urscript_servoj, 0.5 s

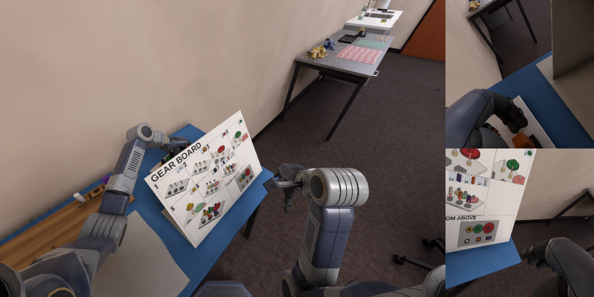R joints -9 17 6 135 -4 -115 0, 387 -182 1010, 0 0 -100, 100 0 0, 96, tips 15 -12 123, 21 106 124, 4 106 125, -13 107 122, -28 104 102. L joints 25 46 -31 63 53 -75 -35, 611 162 901, -7 -16 -98, -76 65 -5, 39, tips 15 -20 125, 24 -73 125, 7 -74 126, -10 -40 66, -22 -39 59. Torso joints 615. Base. Head 0 46. Camera 114 1 1477, 70 0 -72, 0 -100 0
servoj([-0.1625, 0.3030, 0.1022, 2.3589, -0.0703, -2.0130, 0.0031]) # right
rq_move(0) # right
set_thumb([0.015, -0.012, 0.123]) # right
set_index([0.021, 0.106, 0.124]) # right
set_middle([0.004, 0.106, 0.125]) # right
set_ring([-0.013, 0.107, 0.122]) # right
set_little([-0.028, 0.104, 0.102]) # right
servoj([0.4347, 0.7955, -0.5450, 1.0928, 0.9297, -1.3140, -0.6064]) # left
rq_move(151) # left
set_thumb([0.015, -0.020, 0.125]) # left
set_index([0.024, -0.073, 0.125]) # left
set_middle([0.007, -0.074, 0.126]) # left
set_ring([-0.010, -0.040, 0.066]) # left
set_little([-0.022, -0.039, 0.059]) # left
set_torso([0.615])
set_base([0.000, 0.000, 0.0000])
set_head([0.0022, 0.7993])

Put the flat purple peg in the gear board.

servoj([0.5119, 0.8169, -0.5244, 1.1967, 0.9401, -1.4451, -0.5862]) # left
rq_move(148) # left
set_thumb([0.015, -0.019, 0.125]) # left
set_index([0.024, -0.074, 0.125]) # left
set_middle([0.007, -0.075, 0.126]) # left
set_little([-0.021, -0.039, 0.060]) # left
set_base([0.000, 0.000, 0.0003])
